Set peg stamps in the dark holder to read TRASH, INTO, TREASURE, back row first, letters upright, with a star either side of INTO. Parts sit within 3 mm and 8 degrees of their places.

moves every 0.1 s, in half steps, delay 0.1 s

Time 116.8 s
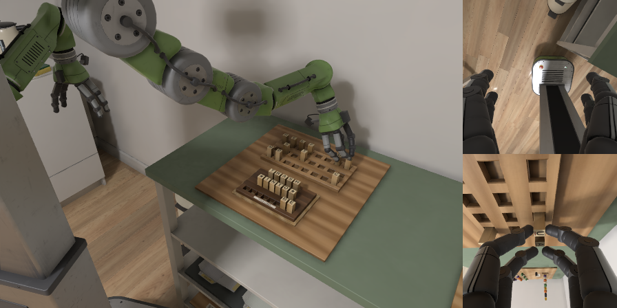C535 R582646462538587469563500578015t519484647i518516647m482509647r482491647e499582432 L384613480500600500597500476126t518574647i518426647m482426647r482574647e354578415

Rt500501499i500498499m500499499r500501499
Rt500505498i500492497m500494497r500506497
Rt500502500i500497500m500497500r500503500
Rt500501500i500499500m500498500r500502500
Rt500504499i500494498m500494497r500507497
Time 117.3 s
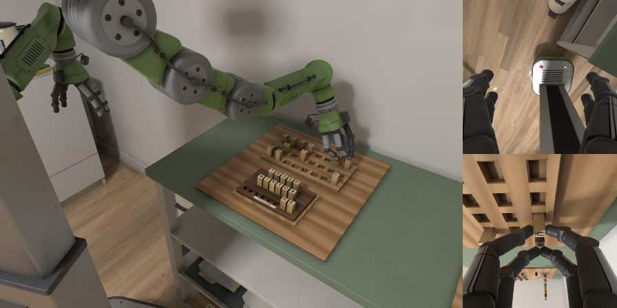C535 R582646462538587469563500578013t519485646i518515647m482507647r482493647e499582432 L384613480500600500597500476126t518574647i518426647m482426647r482574647e354578415

Rt500505498i500492497m500492496r500508496
R497490499t500506498i500491497m500491496r500509496
R497478499
R497460499
R497440499
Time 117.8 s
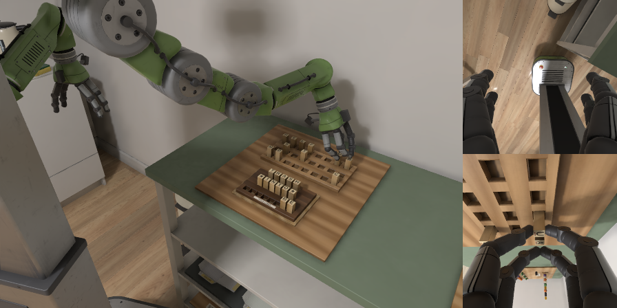C535 R582643462538587469563500578012t519486646i518514646m482506646r482494646e499582432 L384613480500600500597500476126t518574647i518426647m482426647r482574647e354578415

R489434492
R474450482
R451470468
R434484454
R421492445
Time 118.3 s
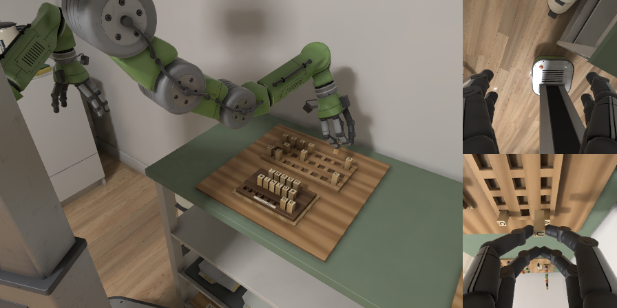C535 R578632459538587470563500578012t519486646i518514646m482506646r482494646e495586428 L384613480500600500597500476126t518574647i518426647m482426647r482574647e354578415

R419498441
R419500441
R420500438
R422500438
R424500434
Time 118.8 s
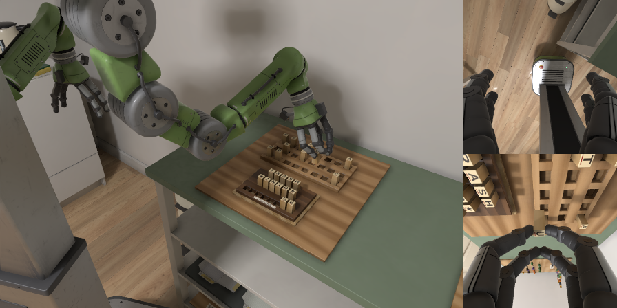C535 R556631443539587470562499578012t519486646i518514646m482506646r482494646e474600412 L384613480500600500597500476126t518574647i518426647m482426647r482574647e354578415

R426502433
R426502433
R427500431
R430500427
R440504433
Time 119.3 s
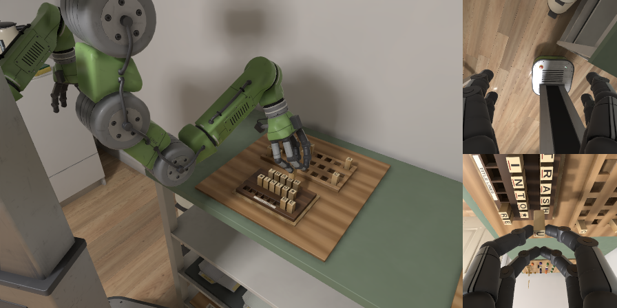C535 R538631427539587470562499578012t519486646i518514646m482506646r482494646e457604397 L384613480500600500597500476126t518574647i518426647m482426647r482574647e354578415

R452512445
R470524465
R489536481
R501542493
R503536496
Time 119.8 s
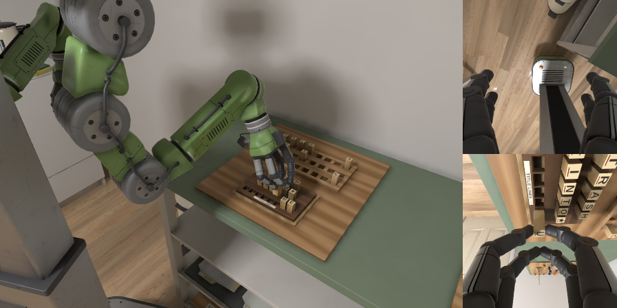C535 R529635417538587470563500578012t519486646i518514646m482506646r482494646e449605390 L383613480500600500597500476126t518574647i518426647m482426647r482574647e354578415

R501526497
hold
hold
hold
R500502500
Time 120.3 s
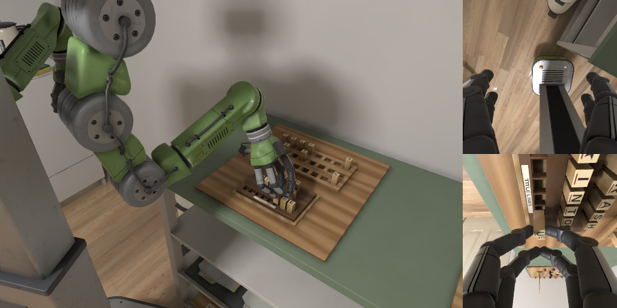C535 R530641416538587469563500578012t519486646i518514646m482506646r482494646e448606390 L384613480500600500597500476126t518574647i518426647m482426647r482574647e354578415

R503506501
R503510501
R500514500502500499500
R497518499505500497500
R496518497508500494500
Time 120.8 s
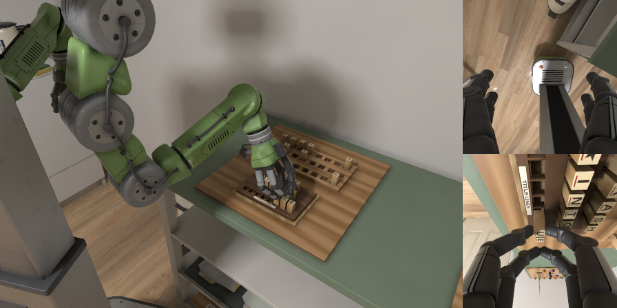C535 R530643417538587470563500578012t519486646i518514646m482506646r482494646e448607390 L384613480500600500597500476126t518574647i518426647m482426647r482574647e354578415

R496512497508500494500
hold
hold
hold
hold
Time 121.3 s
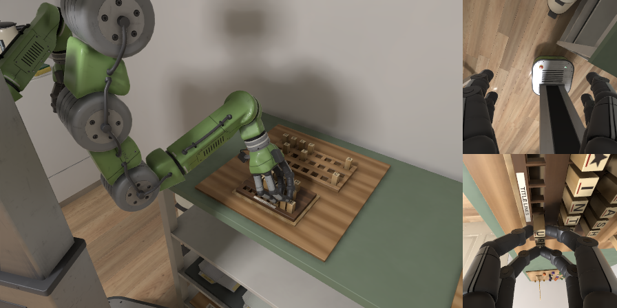C535 R530645417541587473563494578012t519486646i518514646m482506646r482494646e445607388 L383613480500600500597500476126t518574647i518426647m482426647r482574647e354578415

hold
R500500500
hold
hold
hold
Rt500503499i500496499m500496498r500504498
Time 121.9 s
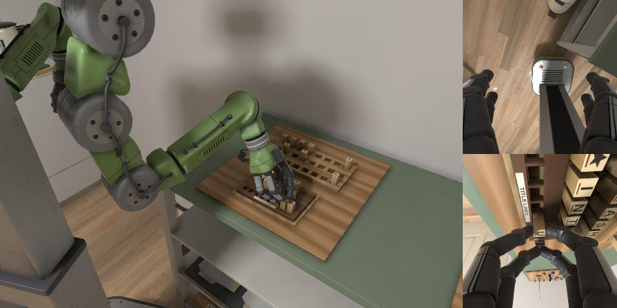C535 R530646417541587473563494578012t519486646i518514646m482506646r482494646e445607388 L383613480500600500597500476126t518574647i518426647m482426647r482574647e354578415

Rt501500500i500499500m500499500r500501500
Rt500499500i500501500m500501500r500499500
Rt500498500i500502500m500502500r500498500
Rt500498500i500502500m500502500r500498500
R499496498t500497500i500503500m500503500r500497500
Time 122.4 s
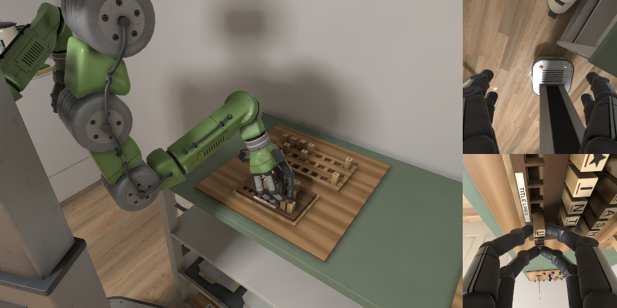C535 R530646417541587473563494578015t519484647i518515647m482507647r482492647e445607388 L383613480500600500597500476126t518574647i518426647m482426647r482574647e354578415

R499480498t500497500i500505500m500504500r500496500
R501464502t500499500i500504500m500505500r500495500
R505462520498500501500t500501500i500501500m500508500r500492500
R508472540i500499500
R515484568
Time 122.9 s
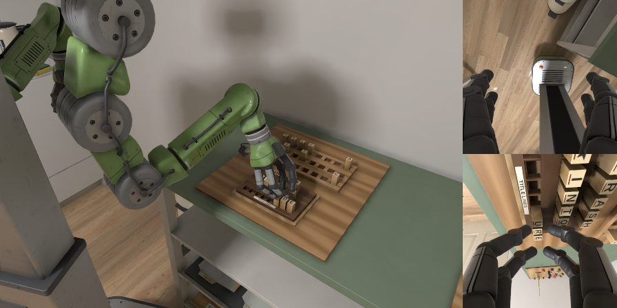C535 R531639419541587473563495578021t519482647i518519647m482515647r482485647e449607391 L383613480500600500597500476126t518574647i518426647m482426647r482574647e354578415

R520492588499500503500
R522496598497500504500
R523496600
R523498600
R520498599500500500500
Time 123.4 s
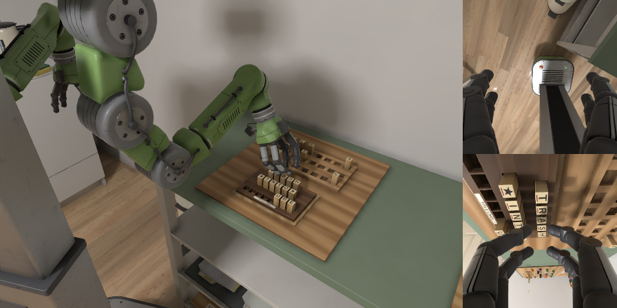C535 R536638440539587471563498578020t519482647i518518647m482518647r482482647e461605403 L384613481500600500597500476126t518574647i518426647m482426647r482574647e354578415

R520498597499500503500
R520496597
R521498596
R520500594500498500500
R517506578
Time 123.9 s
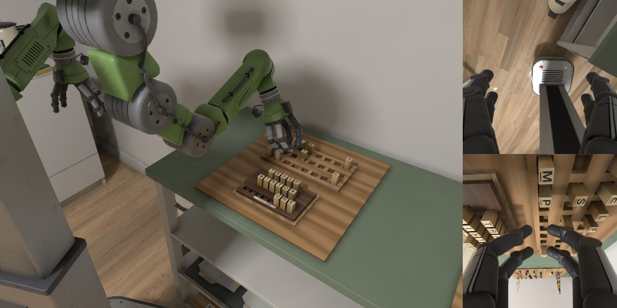C535 R541638465538587469563500577020t519482647i518518647m482518647r482482647e473598423 L384613480500600500597500476126t518574647i518426647m482426647r482574647e354578415

R511514557
R504524527
R501526506
R498524496503500501500
R499518498
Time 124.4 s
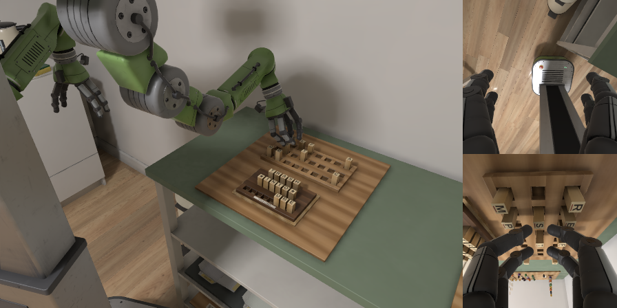C535 R544643478538587469563500578020t519482647i518518647m482518647r482482647e478593433 L384613481500600500597500476126t518574647i518426647m482426647r482574647e354578414

R499512498
hold
hold
hold
hold
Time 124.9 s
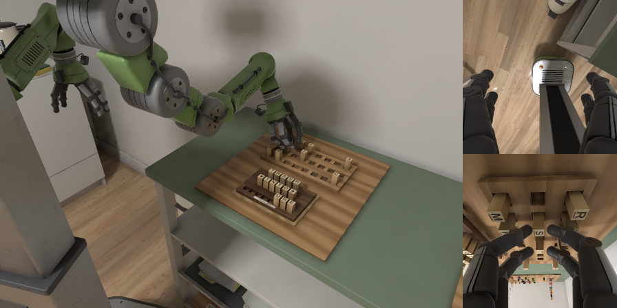C535 R544645478537588469563500578020t519482647i518518647m482518647r482482647e478593433 L384613481500600500597500476126t518574647i518426647m482426647r482574647e354578415

hold
hold
R498496496
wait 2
R497498499
hold
R497500499t500505500i500495500m500495500r500505500
R497502499
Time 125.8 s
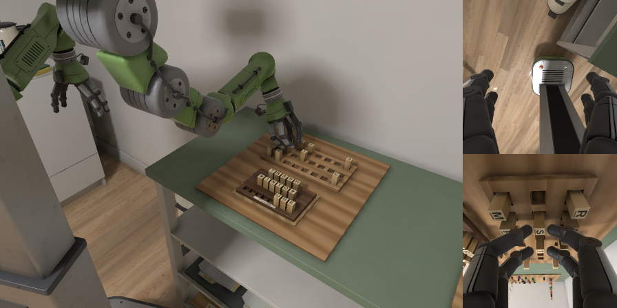C535 R544645478537588470563500578020t519482647i518518647m482518647r482482647e478593433 L384613480500600500597500476126t518574647i518426647m482426647r482574647e354578415

R497502499t500505500i500494500m500495500r500505500
Rt499500500i500499500m500495500r500505500
Rm500495500r500505500
Rm500495500r500505500
Rm500495500r500506500
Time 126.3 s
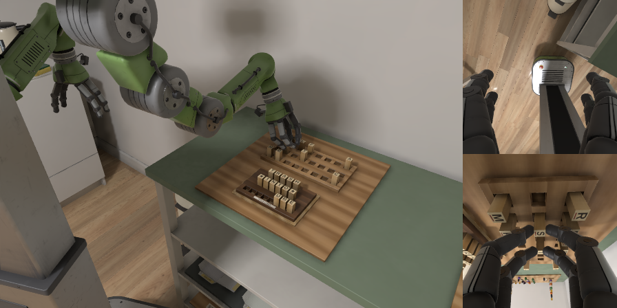C535 R544646478537588470563500578014t518485647i518516647m482510647r482490647e478593433 L384613480500600500597500476126t518574647i518426647m482426647r482574647e354578415

Rm500495500r500505500
Rt501504499i500493498m500496498r500504498
Rt501507498i500489496m500493496r500507496
Rt500507497
Rt500507497i500490496m500493496r500507496
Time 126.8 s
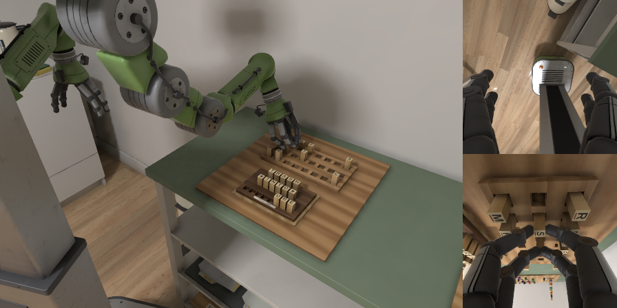C535 R544646478537588470563500578012t519486647i518514647m482506646r482494646e478593433 L384613480500600500597500476126t518574647i518426647m482426647r482574647e354578415

Rm500493497r500507497
Rt500507498
R497492499
R497480499
R497460499
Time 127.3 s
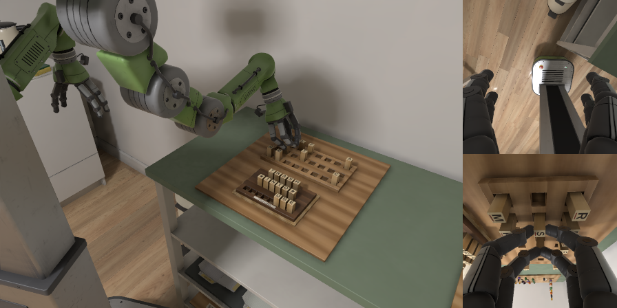C535 R544645478537588470563500578011t518486647i518514647m482506646r482494646e478593433 L384613480500600500597500476126t518574647i518426647m482426647r482574647e354578415

R499438498
R498434487
R493450468
R490470443
R488484419
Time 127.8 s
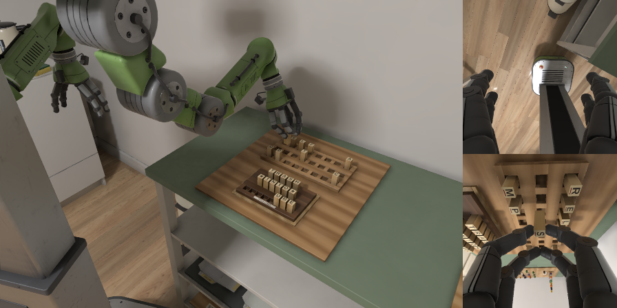C535 R543632474538588470563500578011t518486647i518514647m482506646r482494646e476594429 L384613481500600500597500476126t518574647i518426647m482426647r482574647e354578415

R485492403
R481498399
R479500399
R475500401
R472500403
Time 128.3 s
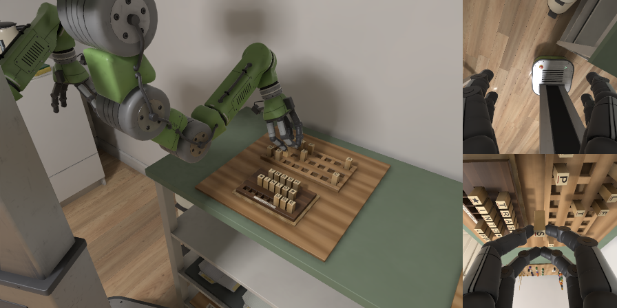C535 R540631453538588471563499578011t518486647i518514647m482506646r482494646e469600415 L384613480500600500597500476126t518574647i518426647m482426647r482574647e354578415

R468500405
R462502405
R456500408
R455504419e441502442
R461510437e451500453
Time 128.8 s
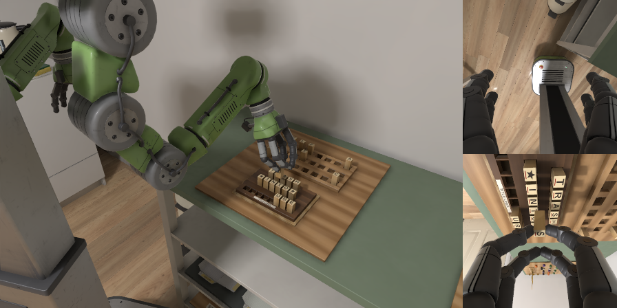C535 R531631429538588471563499578011t518486647i518514647m482506646r482494646e456604397 L384613480500600500597500476126t518574647i518426647m482426647r482574647e354578415

R475522461e464502466
R489538481t500507497i501490497
R499542494i501490497
R504536498i501490497
R501524497i501490496
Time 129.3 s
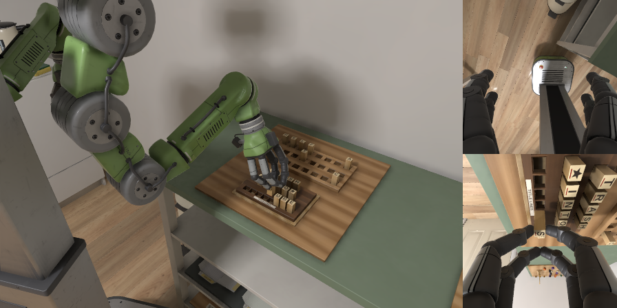C535 R526638420537588470563500578011t518487647i518514647m482506646r482494646e448606389 L383613480500600500597500476126t518574647i518426647m482426647r482574647e354578415

R501510497i501490496
R499502498i502490496
Ri502490496
Ri502490496
R500500500i502490496
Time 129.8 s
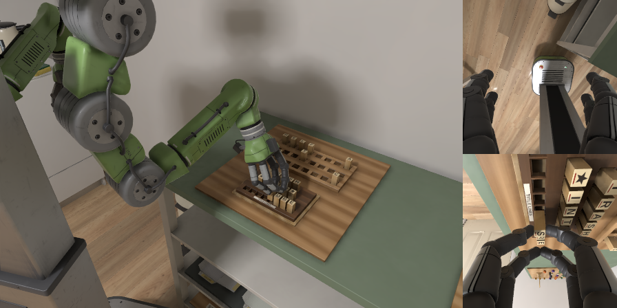C535 R526641420537588470563500578011t518487647i518514647m482506646r482494646e447606389 L383613480500600500597500476126t518574647i518426647m482426647r482574647e354578415

R498504501i502490496
R498508501i502490496
R497512499i502490496
R498516496501500497500i502490496
R498520496506500495500i502490496
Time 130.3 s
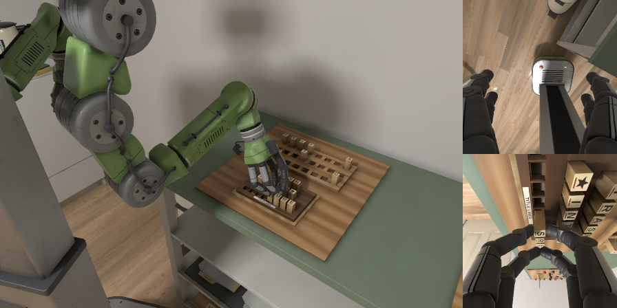C535 R526643420538587470563500577011t518487647i518514647m482506646r482494646e447606388 L384613480500600500597500476126t518574647i518426647m482426647r482574647e354578415

R498516496508500494500i502490496
Ri502490496
Ri502490496
Ri502490496
Ri502490496
Ri502490496
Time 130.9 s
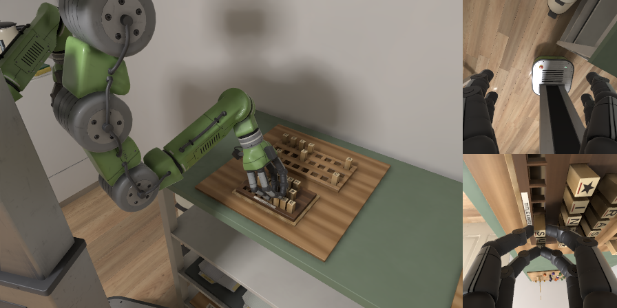C535 R526645420540587473563495577011t518487647i518514647m482506646r482494646e445607387 L383613480500600500597500476126t518574647i518426647m482426647r482574647e354578415

Ri502490496
R500500500i502490496
Ri502490496
Ri502490496
Ri502490496
Ri503490496
Rt500505498i502492498m500495498r500505498
R497500499t500502499i501497499m500498499r500502499
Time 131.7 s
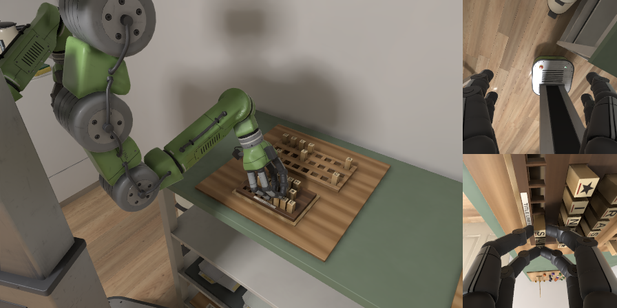C535 R526646420540587473563495577011t518487647i518514647m482506646r482494646e445607387 L383613480500600500597500476126t518574647i518426647m482426647r482574647e354578415

Rt500499500i500501500m500501500r500499500
Rt500499500m500501500r500499500
Rt500498500i500502500m500502500r500498500
Rt500498500i500502500m500502500r500498500
R499496498t500495500i500505500m500507500r500493500
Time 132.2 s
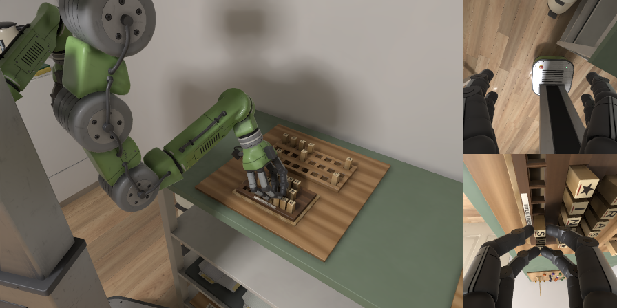C535 R526646420540587473563495577015t518485647i518516647m482508646r482492646e445607387 L383613480500600500597500476126t518574647i518426647m482426647r482574647e354578415

R499480498t500497500i500505499m500509500r500491500
R503464501t500499499i500503499
R519462511t500501500i500499500
R536472520i500498500r500497500
R561482535498500501500
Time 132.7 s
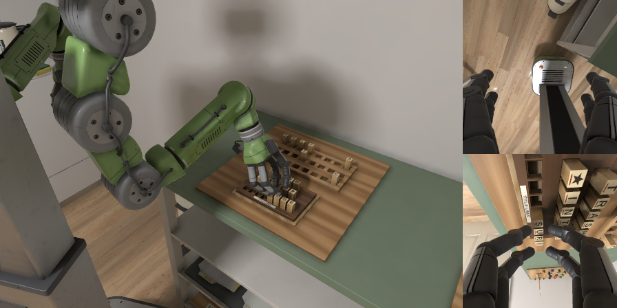C535 R527640421540587473563495577022t518482646i518520647m482517646r482484646e447606388 L383613480500600500597500476126t518574647i518426647m482426647r482574647e354578415

R577490545
R587494552498500501500
R586498550
R586498550498498501500
R586498550
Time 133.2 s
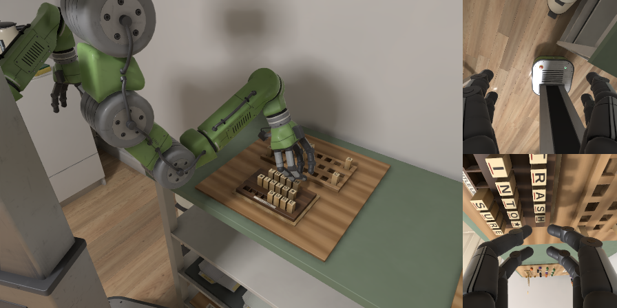C535 R546638432539587471563497577020t518482647i518518647m482517646r482482646e464604403 L384613481500600500597500476126t518574647i518426647m482426647r482574647e354578415

R586496550
R585498548500500500500
R584498551
R585498553
R584498551500498500500
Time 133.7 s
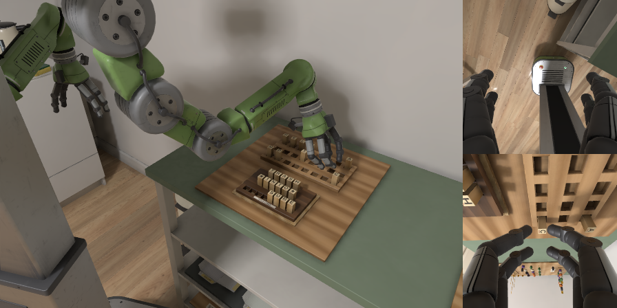C535 R571638446538587469563500577020t518482647i518518647m482517646r482482646e488593421 L384613480500600500597500476126t518574647i518426647m482426647r482574647e354578415

R582498547
R568506541
R550516530
R523524516
R504524505
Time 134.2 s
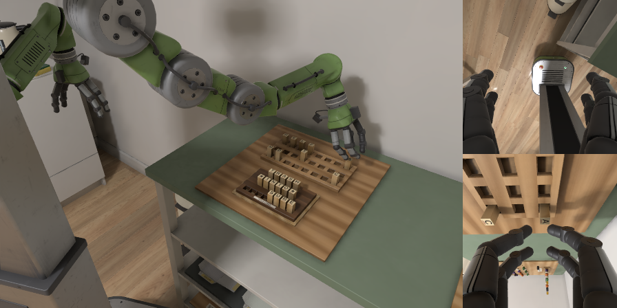C535 R588640457538587469563501578020t518482647i518518647m482517646r482482646e503579430 L384613481500600500597500476126t518574647i518426647m482426647r482574647e354578414

R496524500
R497520499
R497512499
hold
hold
